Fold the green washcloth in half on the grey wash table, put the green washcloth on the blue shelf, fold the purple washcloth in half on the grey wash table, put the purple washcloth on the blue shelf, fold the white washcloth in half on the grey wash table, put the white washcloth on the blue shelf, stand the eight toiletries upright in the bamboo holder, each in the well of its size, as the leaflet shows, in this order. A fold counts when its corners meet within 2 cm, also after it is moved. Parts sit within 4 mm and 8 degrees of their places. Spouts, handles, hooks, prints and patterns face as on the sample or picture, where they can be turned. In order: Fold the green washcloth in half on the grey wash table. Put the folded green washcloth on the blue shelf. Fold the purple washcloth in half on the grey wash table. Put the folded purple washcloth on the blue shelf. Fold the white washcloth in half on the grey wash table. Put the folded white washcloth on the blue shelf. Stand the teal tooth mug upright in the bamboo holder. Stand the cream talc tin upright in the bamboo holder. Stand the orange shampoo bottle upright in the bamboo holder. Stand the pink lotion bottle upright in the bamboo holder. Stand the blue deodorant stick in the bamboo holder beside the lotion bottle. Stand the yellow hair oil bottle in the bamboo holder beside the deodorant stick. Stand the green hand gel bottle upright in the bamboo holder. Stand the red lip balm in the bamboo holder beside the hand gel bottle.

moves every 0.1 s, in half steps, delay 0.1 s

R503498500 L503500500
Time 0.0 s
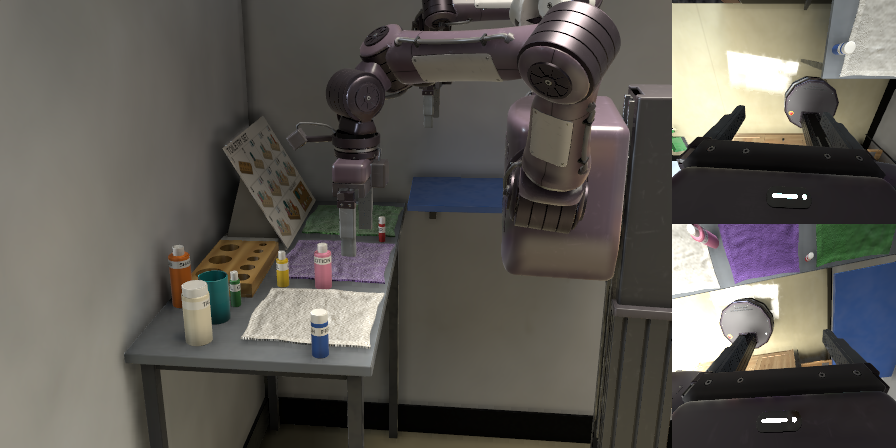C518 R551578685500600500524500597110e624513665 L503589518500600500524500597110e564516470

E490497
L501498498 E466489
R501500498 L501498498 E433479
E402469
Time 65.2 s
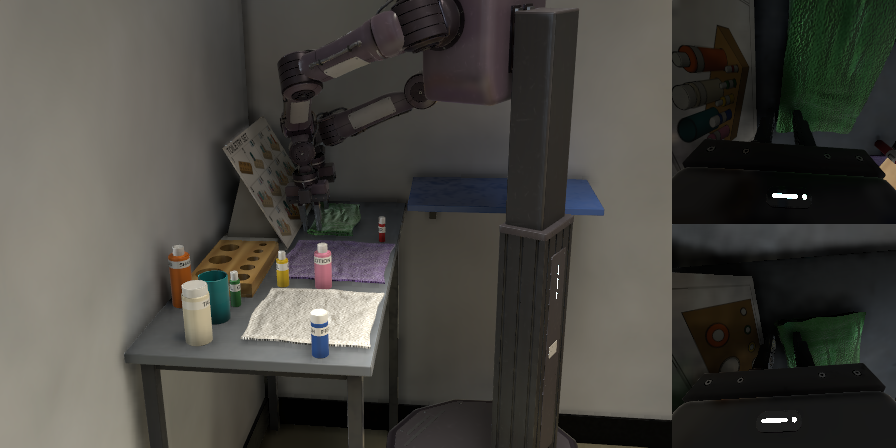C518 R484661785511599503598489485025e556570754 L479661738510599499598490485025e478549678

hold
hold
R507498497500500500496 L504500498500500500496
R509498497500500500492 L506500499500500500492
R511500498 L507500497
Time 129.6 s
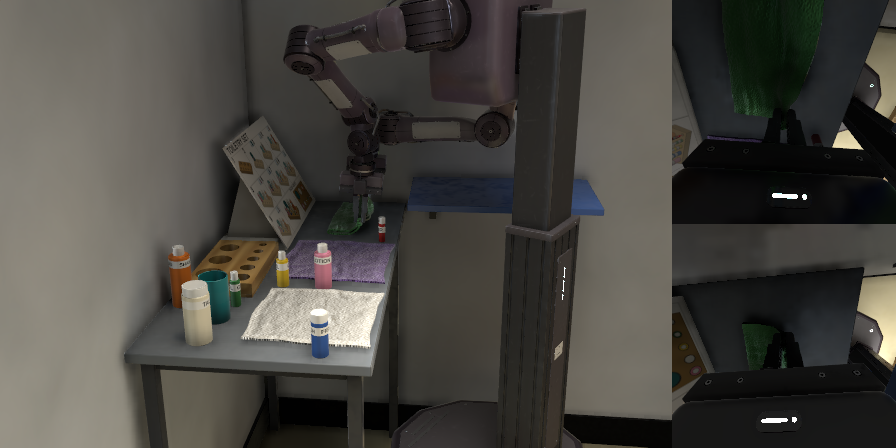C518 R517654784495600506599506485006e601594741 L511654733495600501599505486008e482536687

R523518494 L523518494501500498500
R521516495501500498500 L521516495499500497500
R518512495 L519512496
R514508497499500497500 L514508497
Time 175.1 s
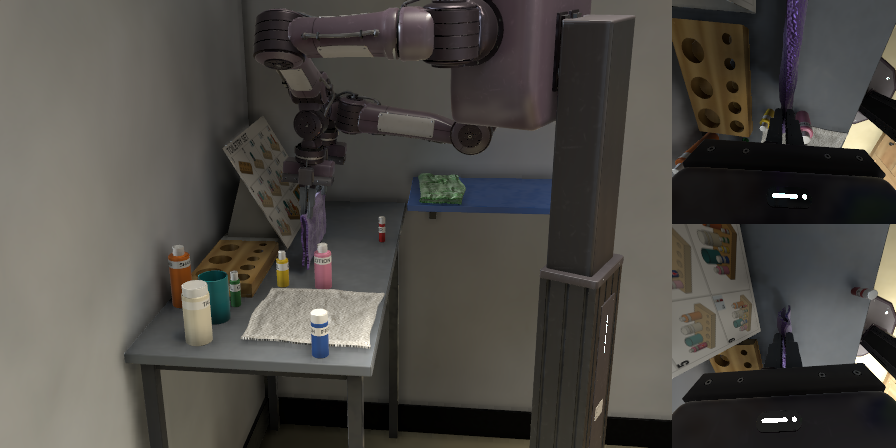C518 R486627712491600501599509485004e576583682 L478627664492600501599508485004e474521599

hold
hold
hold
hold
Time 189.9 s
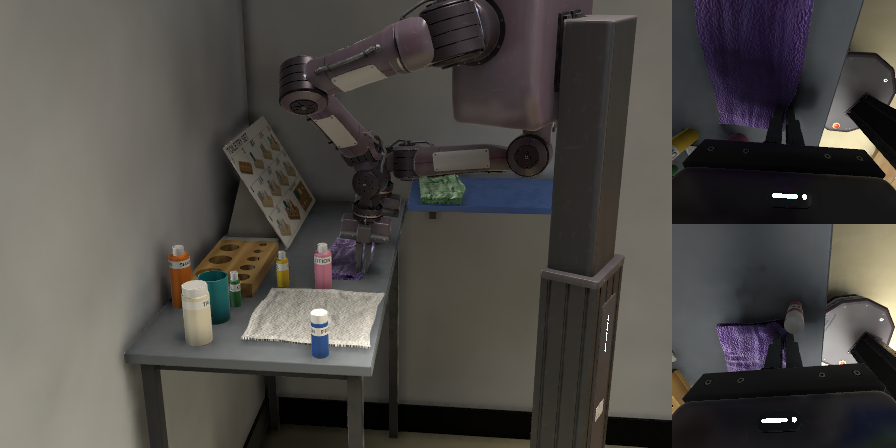C518 R518659706489599501598511485005e605594667 L509659659490599501598510485005e482544610

R490460503500500503500 L493462503500500503500
R490458503500500503500 L492460501e490472497
R486458502 L489458502502502501500e490468497
R483458503503500502500 L484456501502502504500
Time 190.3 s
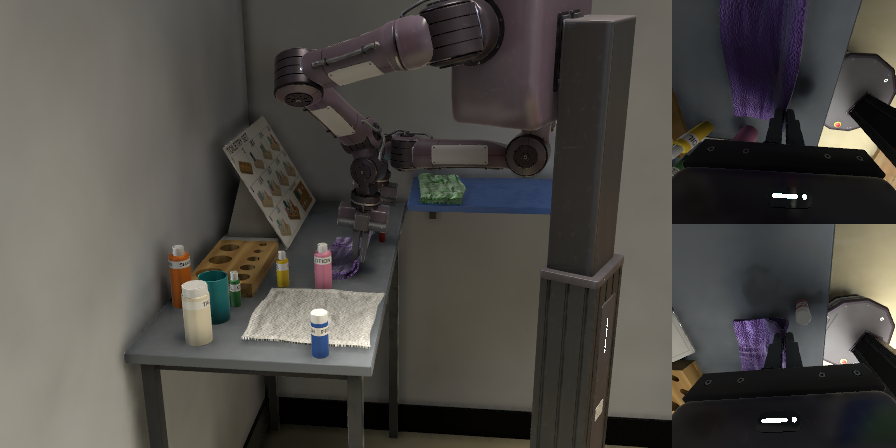C518 R516650707488599502598512485004e604594670 L507650660488599502598512485005e479537609

R478454504505500504500 L480454503505500504500
R476450502506500505500 L480452503508500503500
R477448501506502505500 L482450502506500505500
R479446502508502503500 L484448501506502505500
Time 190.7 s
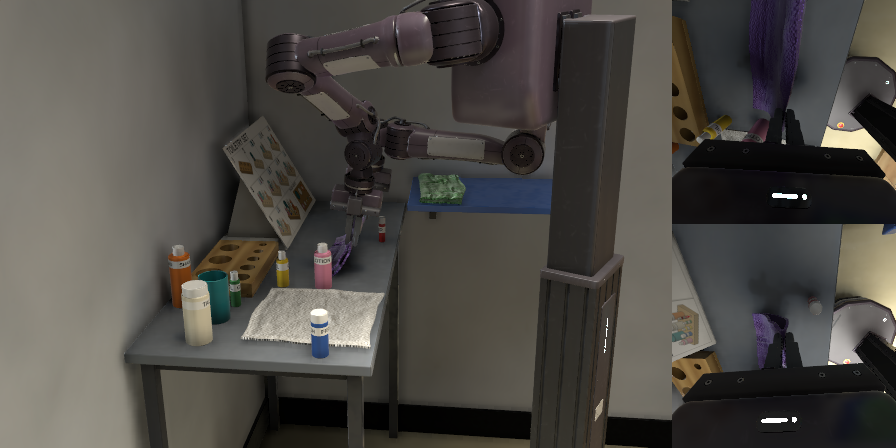C518 R510640708485599506598515485004e603593675 L502640660486599506598515485005e476531604

R486446502506500502500 L490446500506502502500
R494444501505500504500 L496444499506500502500e492462484
R498438499505500504500 L498438499505500504500e491460486
R501432498506502502500 L500432500505502504500e491466481
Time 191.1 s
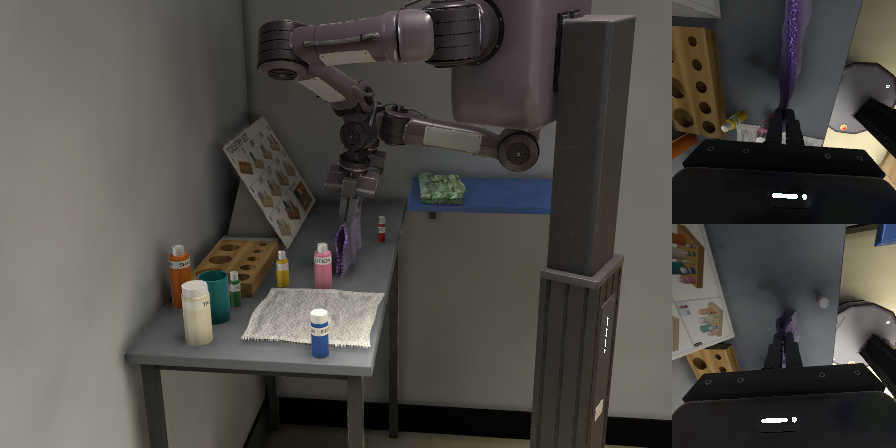C518 R507629708484598510597518485004e602593680 L500630661484598510597518485005e474525601

R500428500506502502500e489494529 L501428498506502502500e495464479
R500428500506500502500 L501428498504500501500e496460482
R500434500504500501500 L500434500504500501500
R503444500504502501500 L501444498503500502500
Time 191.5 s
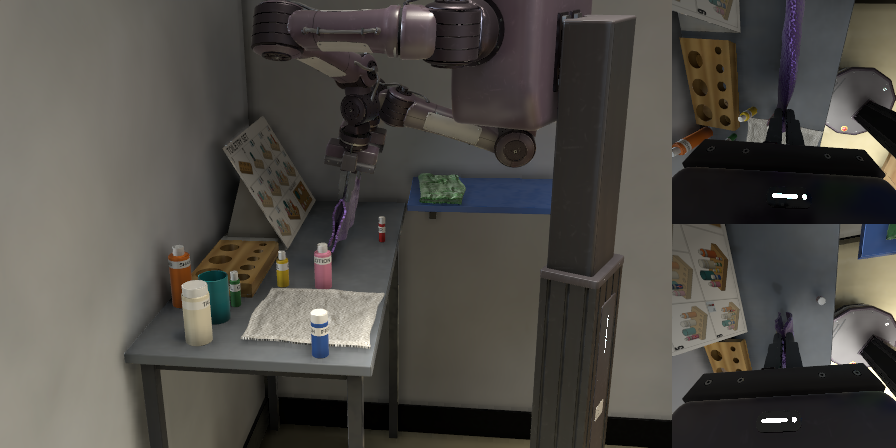C518 R507612708482597515597520486004e600591688 L500612661482597515597520485005e473515595

R501458498 L501458498
R501472498502500501500 L503472500502500501500
R503486500
L503496500
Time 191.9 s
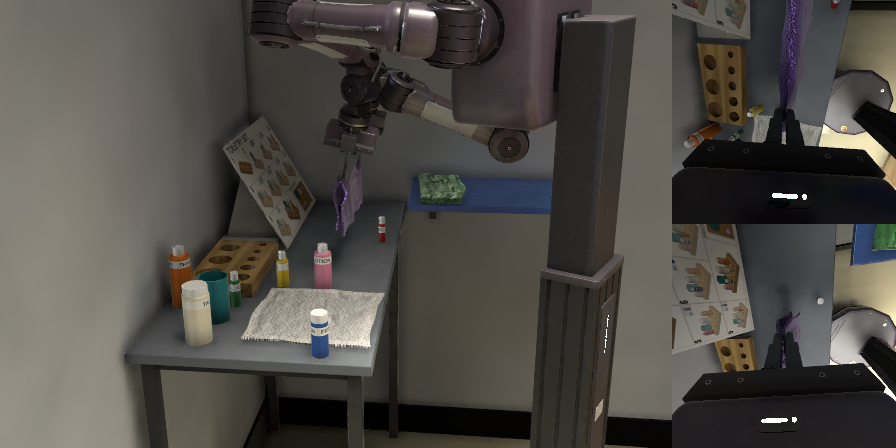C518 R507605708482597517597520485004e598590691 L500605661481597517597521486005e473512594

hold
hold
hold
hold
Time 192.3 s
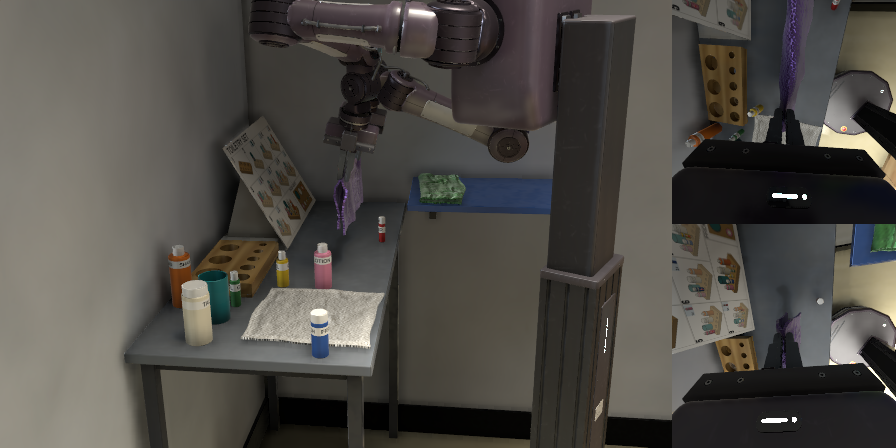C518 R507604708482597517597521485004e598590691 L500604661481597517597521486005e473511594

hold
hold
hold
hold
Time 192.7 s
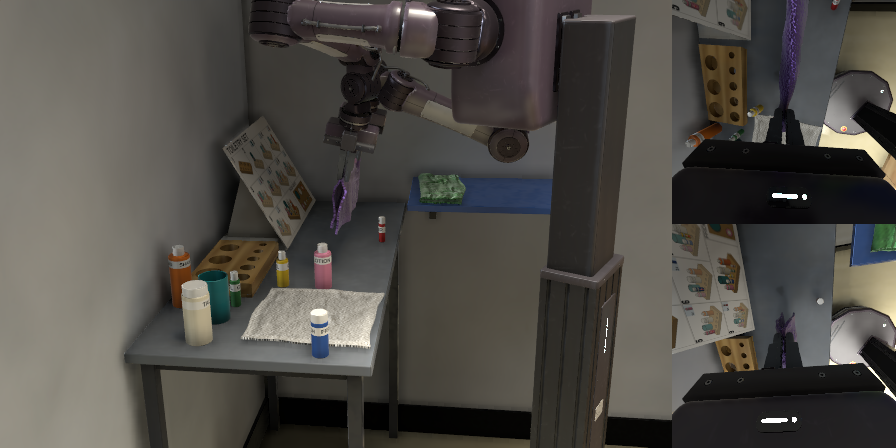C518 R507604708482597517597521485004e598590691 L500604661481597517597521486005e473511594

hold
hold
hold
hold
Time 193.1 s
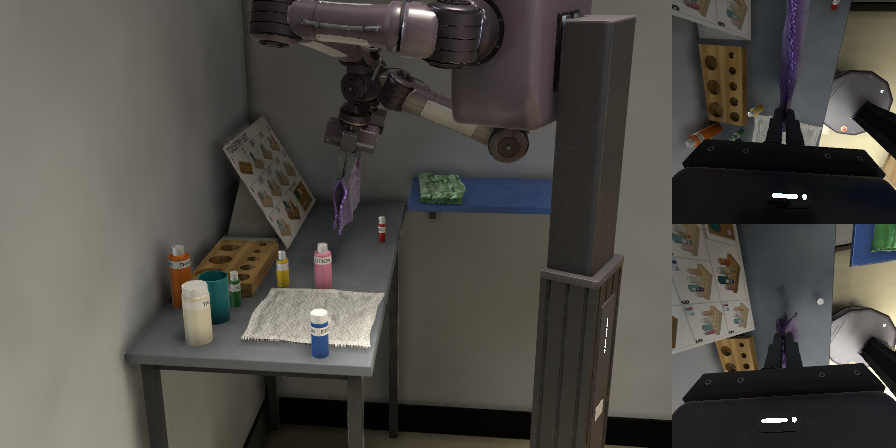C518 R507604708482597517597521485004e598590691 L500604661481597517597521486005e473511594

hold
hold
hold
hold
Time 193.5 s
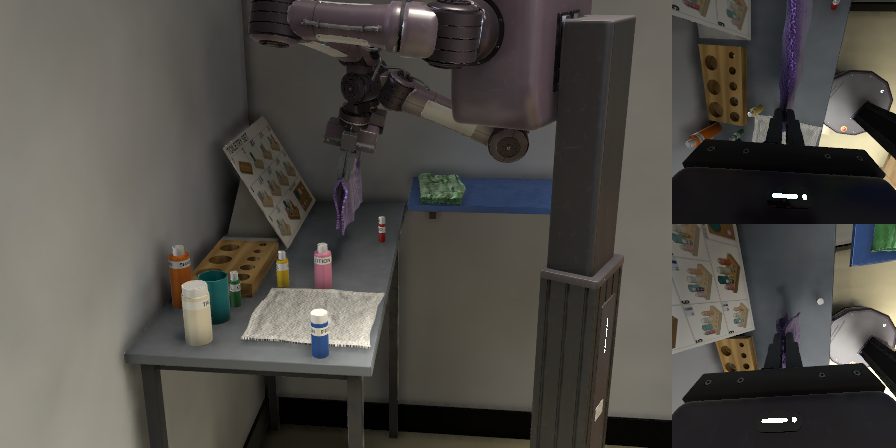C518 R507604708482597517597521485004e598590691 L500604661481597517597521486005e473511594

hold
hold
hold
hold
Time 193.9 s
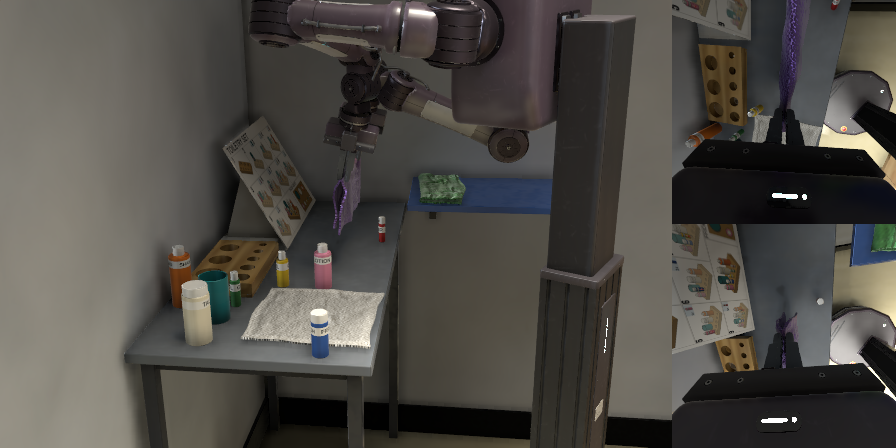C518 R507604708482597517597521485004e598590691 L500604661481597517597521486005e473511594

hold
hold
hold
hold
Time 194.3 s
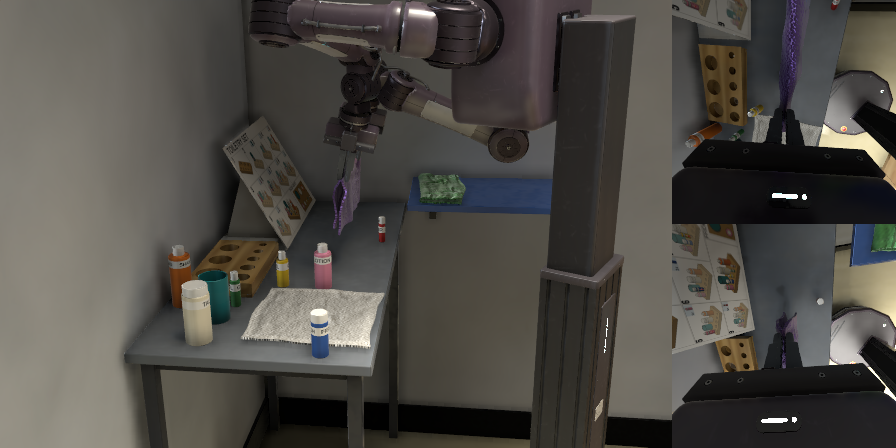C518 R507604708482597517597521485004e598590691 L500604661481597517597521486005e473511594

B500499499
B497493491
B493482477
B489470462
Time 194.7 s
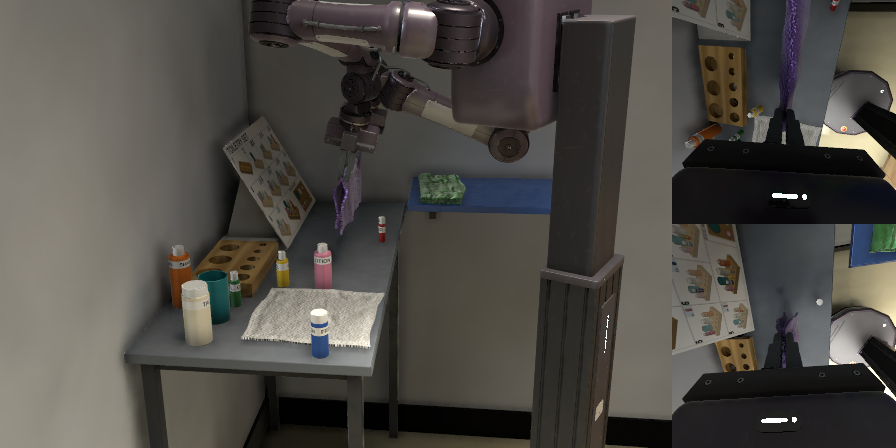C518 R510604710483597518597520483004e603590693 L501605663482597517597521484005e475511599

R513498509 B485460449
B481453439
B478448432
B478447430
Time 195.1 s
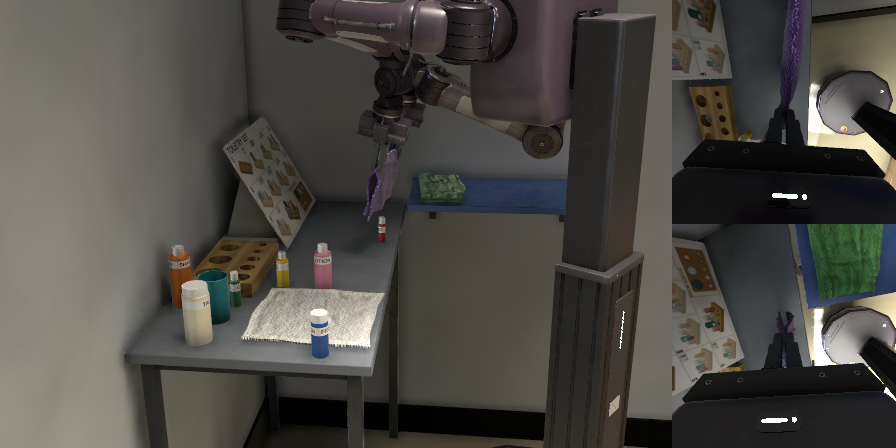C518 R545605734485597520592521468004e636590700 L529605689485597520592521468005e493511632

B478448431
B480453437
B482458445
B486467455
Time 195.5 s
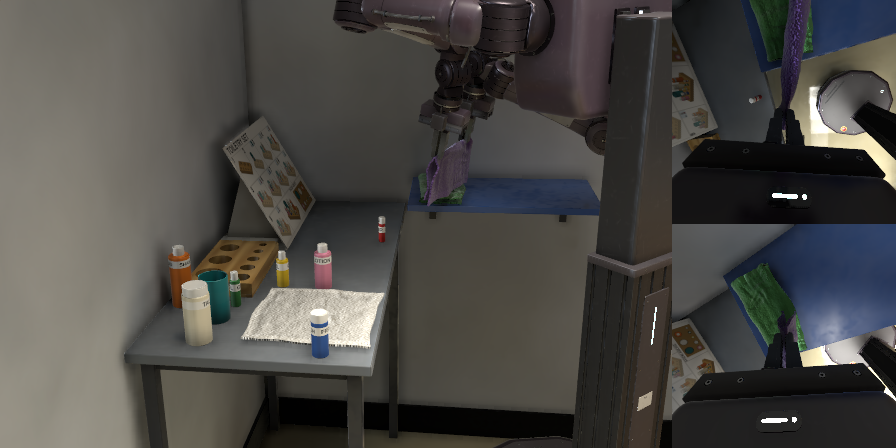C518 R586604751489597522585521452004e664590702 L562604709488597522585521452005e512511656

B491477468
B496488484
hold
hold
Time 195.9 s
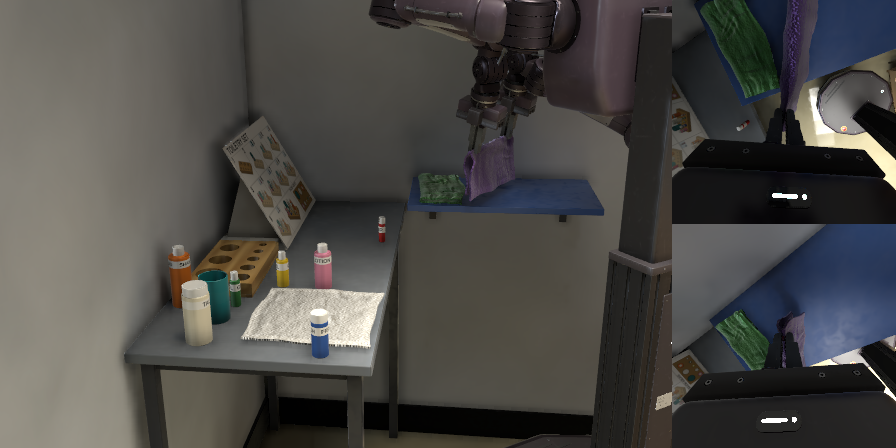C518 R611604758491597523580521443004e683590701 L583604718490597523580522443005e527511670

hold
hold
L510496500500502500500
hold
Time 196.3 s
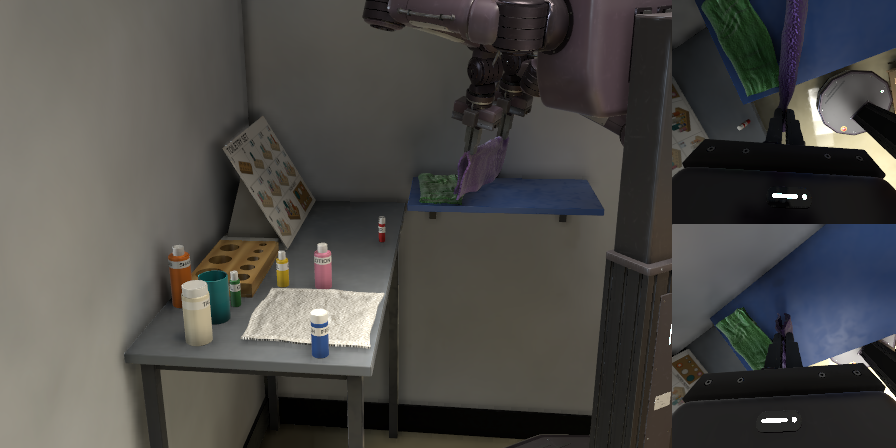C518 R609604757492597523580521444004e682590700 L580605718491597523580521444005e527511670

hold
hold
hold
hold
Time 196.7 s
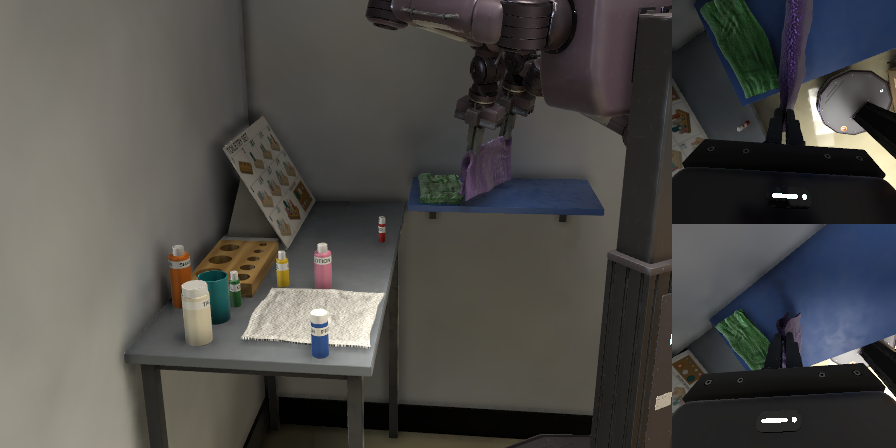C518 R610604757491597523580521443004e683590700 L581604718491597523580521443005e527511670

hold
hold
hold
hold
